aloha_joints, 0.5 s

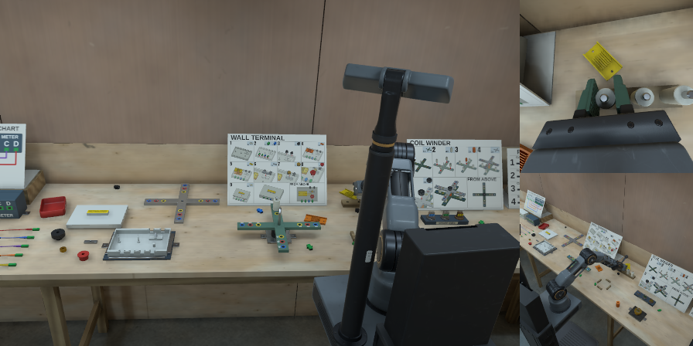R joints 17 52 85 -59 -14 -132, 709 -156 65, 78 -2 -63, -3 -100 0, 25. Torso joints 499. Base. Camera -862 573 978, 88 -16 -45, -17 -99 4
[0.294, 0.915, 1.479, -1.025, -0.245, -2.300, 0.26, 0.499, 0.000, 0.000, 0.000]

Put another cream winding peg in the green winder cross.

[0.154, 0.703, 1.618, -1.313, -0.116, -1.928, 0.15, 0.499, 0.000, 0.000, 0.000]
